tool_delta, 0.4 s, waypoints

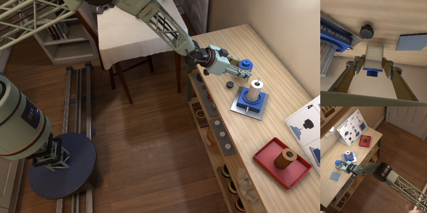R 351 806 790, 82 55 17, -20 -1 98, 70. Camera 887, -9 81 58, 99 11 0

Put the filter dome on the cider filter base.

R390452417504499503490
